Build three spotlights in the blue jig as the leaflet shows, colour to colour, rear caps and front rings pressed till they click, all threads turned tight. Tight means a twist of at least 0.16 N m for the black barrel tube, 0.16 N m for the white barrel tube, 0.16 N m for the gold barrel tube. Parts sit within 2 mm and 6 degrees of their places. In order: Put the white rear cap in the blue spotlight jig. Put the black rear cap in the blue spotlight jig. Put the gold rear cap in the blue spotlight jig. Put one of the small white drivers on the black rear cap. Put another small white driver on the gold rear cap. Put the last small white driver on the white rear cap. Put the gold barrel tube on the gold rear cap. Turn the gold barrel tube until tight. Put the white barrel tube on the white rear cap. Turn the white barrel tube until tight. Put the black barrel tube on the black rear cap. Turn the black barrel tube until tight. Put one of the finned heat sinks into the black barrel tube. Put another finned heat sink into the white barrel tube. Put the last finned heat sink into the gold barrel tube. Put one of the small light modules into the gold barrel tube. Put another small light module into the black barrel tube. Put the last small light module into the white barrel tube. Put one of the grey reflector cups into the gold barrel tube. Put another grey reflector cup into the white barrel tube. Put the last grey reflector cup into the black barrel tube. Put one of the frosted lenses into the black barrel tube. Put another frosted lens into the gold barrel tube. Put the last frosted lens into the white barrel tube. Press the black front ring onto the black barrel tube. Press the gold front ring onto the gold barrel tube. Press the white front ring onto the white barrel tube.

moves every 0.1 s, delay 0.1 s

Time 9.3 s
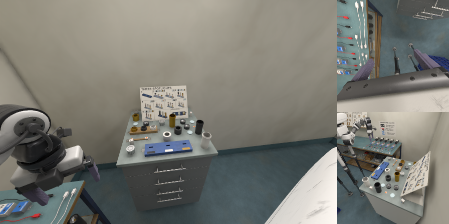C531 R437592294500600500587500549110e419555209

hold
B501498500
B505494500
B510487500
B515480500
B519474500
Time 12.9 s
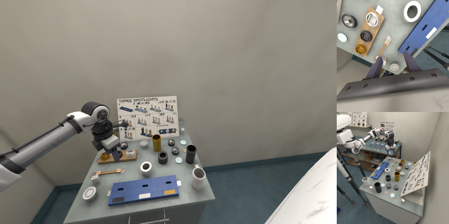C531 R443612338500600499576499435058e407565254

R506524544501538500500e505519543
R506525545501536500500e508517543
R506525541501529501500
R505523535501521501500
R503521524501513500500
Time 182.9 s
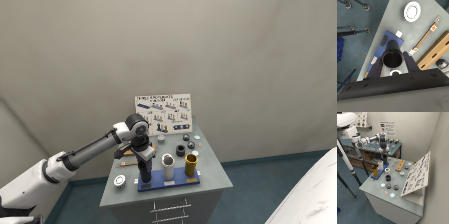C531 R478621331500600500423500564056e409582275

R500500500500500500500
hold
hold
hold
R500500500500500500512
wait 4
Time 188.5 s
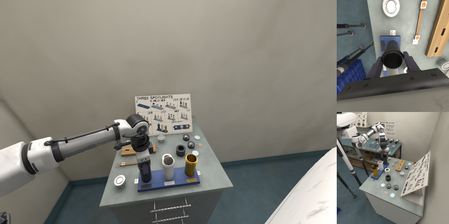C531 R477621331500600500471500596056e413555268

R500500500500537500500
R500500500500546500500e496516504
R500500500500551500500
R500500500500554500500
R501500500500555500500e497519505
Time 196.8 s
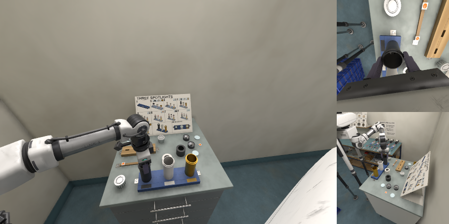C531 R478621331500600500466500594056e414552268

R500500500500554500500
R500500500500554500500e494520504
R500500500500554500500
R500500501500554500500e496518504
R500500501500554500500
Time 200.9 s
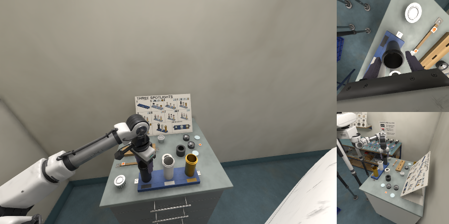C531 R478621331500600500422500562068e409580275

R500500500501455500500e500488496
R500500500501447500500
R500500500500447500500e500485496
R500500501500447500500
R500500500500446500500e500485495
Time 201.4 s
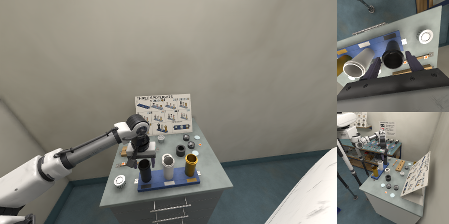C531 R478622331500600500401500484068e410575273

R500500500500446500500e501483495
R500499500500447500500
R500500500501447500500e502483495
R500500500501447500500
R500500500500447500500e503481495
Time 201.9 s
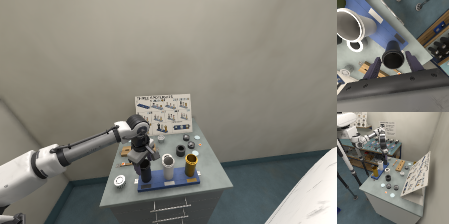C531 R478622331500600500471500404068e411564270

R500500500500450499500
R500500500500469500500
R500499500500489500500
hold
hold
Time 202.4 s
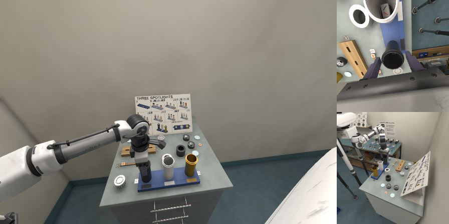C531 R477622331500600500519500402068e412559269

R500500500500501500460
R500500500500500500460
R500500500500500500460
hold
R500500500500500500460
R500500500500500500490
R500500500500500500490
R500500500500500500490
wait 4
R500501500500522500500e499505501
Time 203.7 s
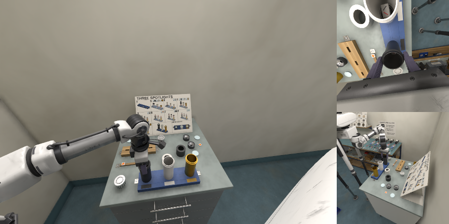C531 R477622331500600500518500402056e412560269

R500501500500543500500
R500501500500551500500e497517504
R500501500500551500500
R500501500500551500500e497517504
R500501500500552500500
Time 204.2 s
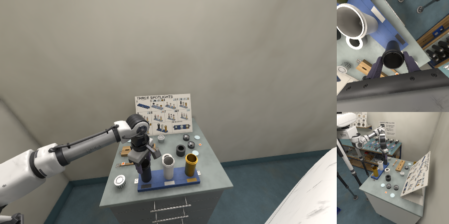C531 R477621331500600500451500413056e410566271

R500501500500552500500e499515504
R500501500499551500500
R500501500499551500500e499514504
R500501500500549500500
R500501500500537500500
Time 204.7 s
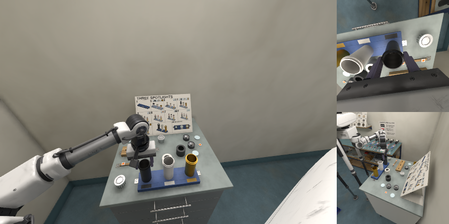C531 R478621331500600500400500501056e409576273

R500501500500523500500
R500501500500511500500
R500501500500504501500
Re501496501
hold
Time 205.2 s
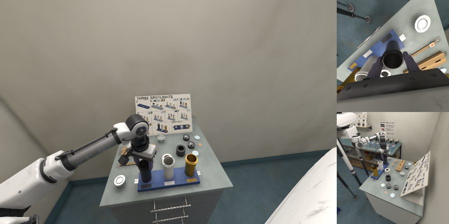C531 R477621331500600500405500530056e409578274

hold
R500501500500501500515
hold
hold
hold
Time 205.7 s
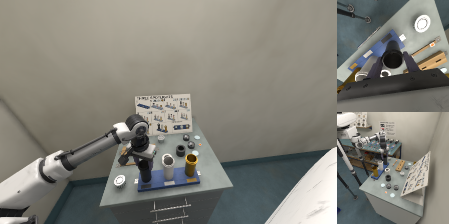C531 R477622331500600500405500531056e409578274

hold
hold
hold
hold
R500488500
R499477500500499500500e502485500
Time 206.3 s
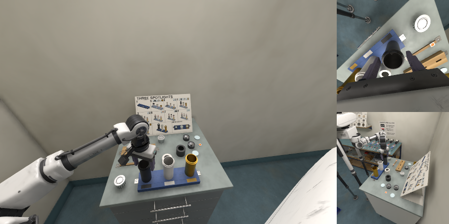C531 R478622331500600500405500531071e409578274

R492471499500496500500e501468488
R482471497500492500500e499467477
R468484494500484500500e495484468
R456500492500476500500e492500461
R452512491500473500500e493507460
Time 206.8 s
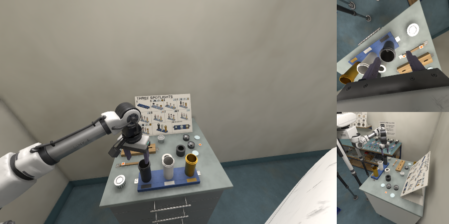C530 R469609330500600500402500518071e409567265

R455519492500474500500e495510464
R464528494500480500500e496514472
R473536495500487500500e497518480
R483538497500493501500e498518489
R491535499500497501500e498517494
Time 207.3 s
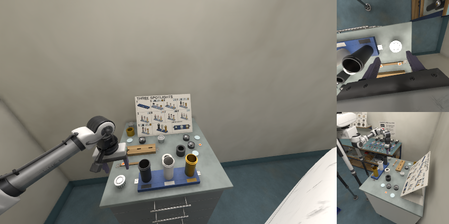C531 R447624326500600500403500476071e405575246

R496528499e499515498
R499521500e499509498
R500511500e500503500
R500503500e500502500
hold
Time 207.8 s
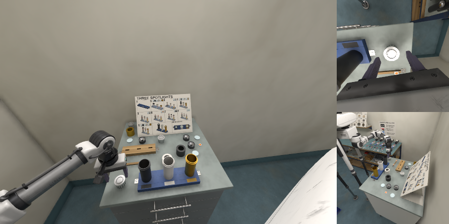C531 R446635326500600500403500475071e405580245

hold
R502506501500500500492
R504512502
R503513501
R501510500
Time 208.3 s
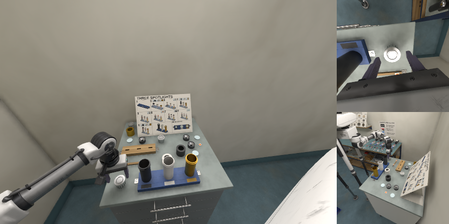C531 R447638326500600500403500475063e405582246

R500509500
R500507500
R500504500
hold
hold
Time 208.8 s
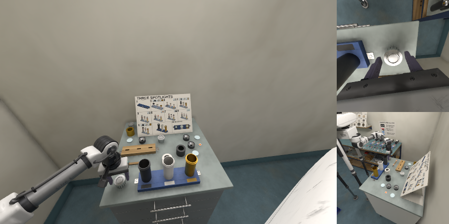C531 R447642326500600500403500475063e405584246

R500500500500500500460
R500500500500500500460
R500500500500500500460
hold
R500500500500500500460
R500500500500500500490
R500500500500500500490
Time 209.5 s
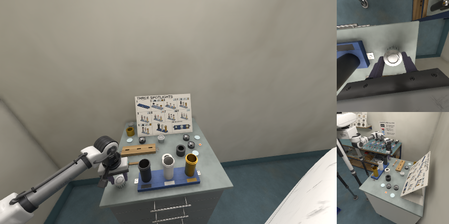C531 R447642326500600500403500475048e405584246

R500500500500500500490
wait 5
R500487500
R500474500e501483501
R500462500
R501455500
R504451501
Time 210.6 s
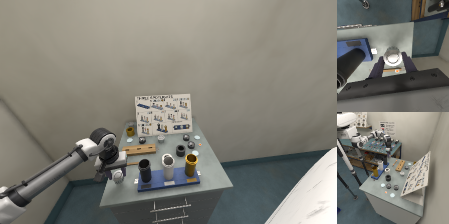C531 R447630326500600500403500475048e405578246

R508449502e504473508
R519453503e506470515
R530460505e507472521
R540472507e507478528
R546485507e509480532
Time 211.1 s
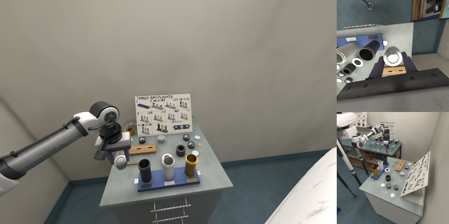C531 R457605328499600500403499475048e408564253

R545494507e509484531
R538500506e509489528
R526507504
R514512502
R506509501
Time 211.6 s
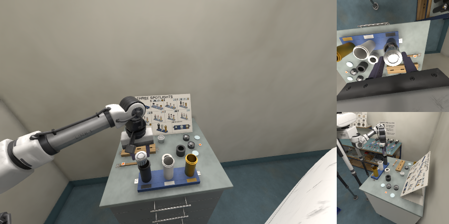C531 R477606331499600500403499475048e412557269

hold
R500500500
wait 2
R500502500
R500504500
R500505501
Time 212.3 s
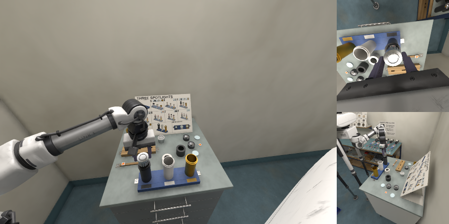C531 R477607331500600500403500475048e412558269

R500505501
R500506500
R500507499
R500510500
R500512500e499502499
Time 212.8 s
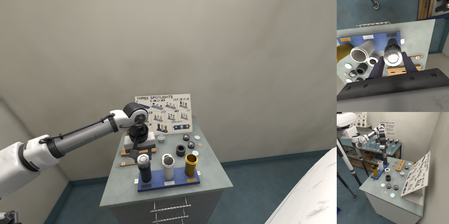C531 R477610331500600500403499475048e412560270

R500511500
R500508500
R500506500
R500505500
hold
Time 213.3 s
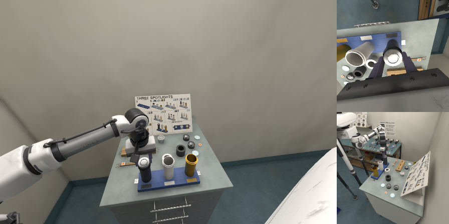C531 R477616331500600500403500475048e411562270

hold
R500501500500500500515
hold
hold
hold
R500500500
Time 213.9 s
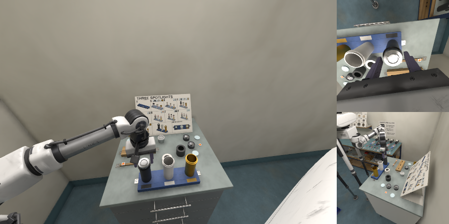C531 R477617331500600500403500475063e411562270

hold
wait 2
R500488500
R501476502
R504474514e507486510
R506480527e511487522
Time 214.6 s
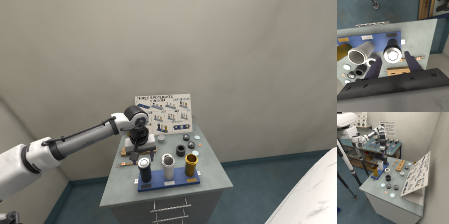C531 R477611331500600500403500475063e412560270

R508495538e513495532
R509510545e515502538
R510518548e516507539
R510521548e517511538
R510522547e518512536
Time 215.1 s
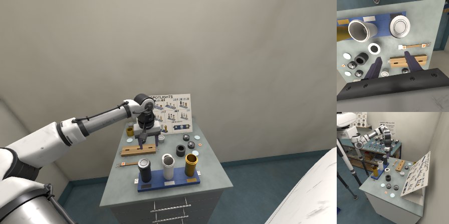C531 R482612354500600499403499475063e421560292

R510522547e520513535
R510522547e522513534
R510522547e524514533
R510521546e525515531
R510521544e526514528
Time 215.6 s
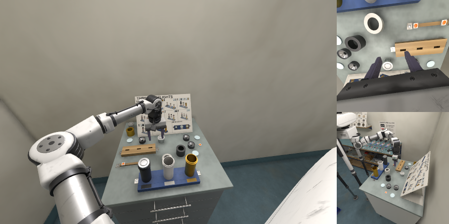C531 R488623380500600499403499475063e434567311

R508521539
R506520533
R504519523
R503517514
R501510506
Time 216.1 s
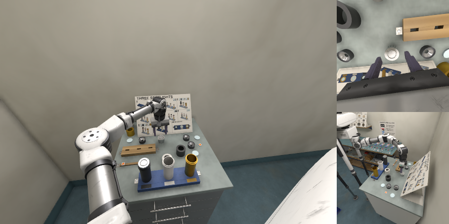C531 R492633396500600499403499475063e444573320

R500503502
hold
hold
R501511500
R502520500e500508501
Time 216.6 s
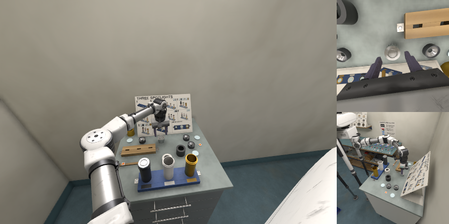C531 R492636398500600500403499475063e445575321

R501518501e500505500
R500510500
R500504500
hold
hold
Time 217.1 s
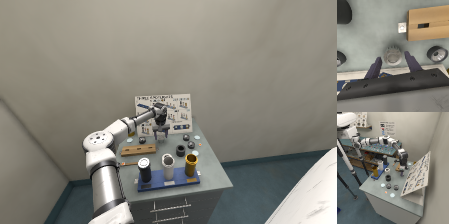C531 R492642398500600500403500475063e445578322

hold
R500500500500500500460
R500500500500500500460
R500500500500500500460
hold
R500500500500500500460
R500500500500500500490
R500500500500500500490
R500500500500500500490
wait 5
R501488499
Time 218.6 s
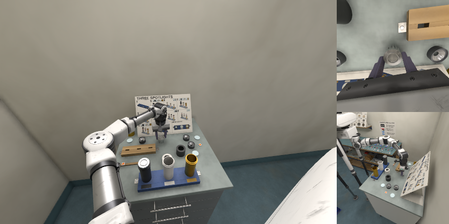C531 R492643398500600500403500475048e445578321

R501476495
R503468485
R505466474e486479486
R507467465e482477481
R508470459e481479479
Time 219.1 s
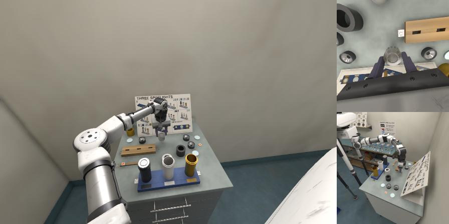C531 R494630392500600500403500475048e442571318

R509471456e482482479
R509471456e484484480
R509472456e486481479
R509472456499500499500e487482479
R509472455e489483480
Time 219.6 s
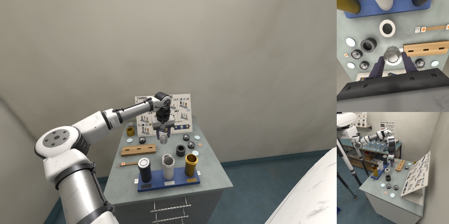C531 R498614369499600501403500475048e432560307

R509473455e491483480
R510475455e492484481
R510479455e493487482
R508492460e493493485
R506505467e493499489
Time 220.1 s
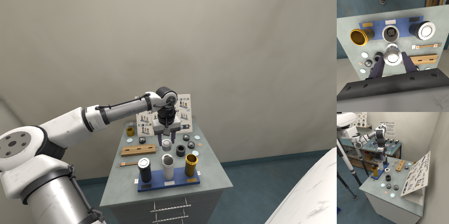C531 R503601344500600500403500475048e427552296

R504514480e495504495
R502517492e497506499
R501511498
hold
R500500500
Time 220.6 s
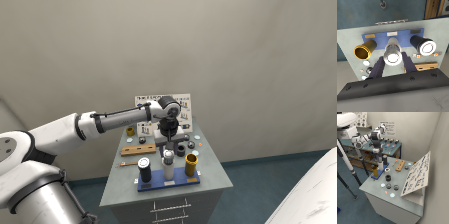C531 R505606335500600500403500475048e425553293

hold
hold
R500502500
R499504500
R499505500
R500505500
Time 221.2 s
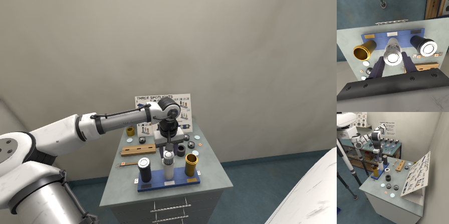C531 R504607335500600500403500475048e424553293

R500506500
R500507500
R500510500
R500512500
R500511500
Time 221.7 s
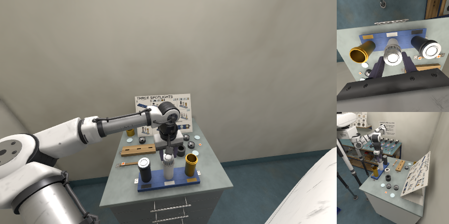C531 R504612335500600500403500475048e424555293

R500508500
R500506500e500499500
R500505500
hold
R500501500
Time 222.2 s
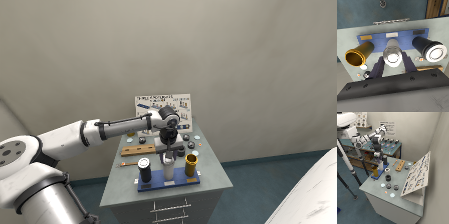C531 R504616335500600500403500475048e424557294

hold
hold
R500501500500500500515
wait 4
R500499500
hold
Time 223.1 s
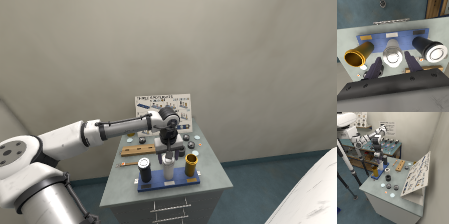C531 R504617335500600500403500475063e424557294

hold
hold
R500485500
R500473500
R500480499
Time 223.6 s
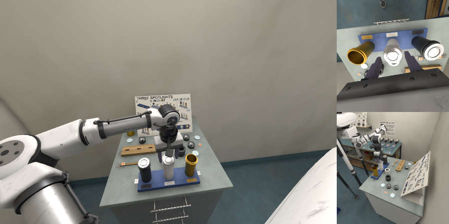C531 R504612335500600500403500475063e424556294

hold
R500500500
hold
hold
B508504500
B521511500
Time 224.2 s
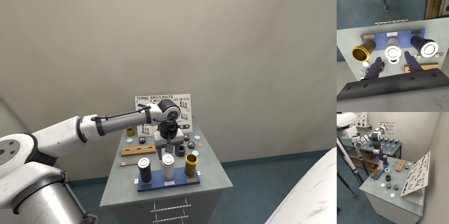C530 R504609335500600500403500475063e423555294

R498501502 B535517500
B545522500
B548524500
B546522500
B538518500
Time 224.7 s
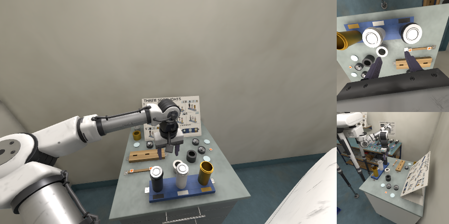C531 R504609335500600500403500475063e424555293

B526513500
B511506500
hold
hold
hold
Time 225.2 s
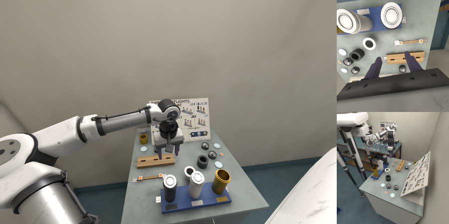C531 R504609335500600500403500475063e424555293

hold
hold
hold
R496493508500497500500
R490487518501492499500
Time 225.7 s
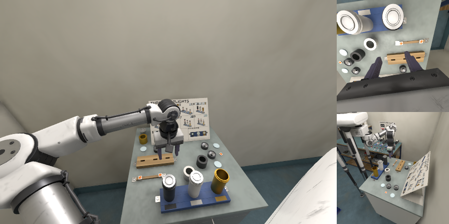C531 R504609335500600500403500474063e424555293

R483489528501485498500e499496496
R478494537502479498500e500496497
R475496544502472497500e501497499
R474497546502467496500e501502502
R474498546502465496500e499514508
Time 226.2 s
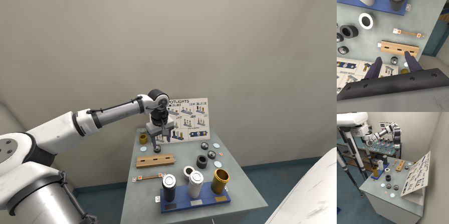C531 R495604351503600502417504445063e424553292

R475498544502464495500
R476499543501463495500
R476498542501463494500
R477498541501463494500e507500509
R477500542500463493500e509499511
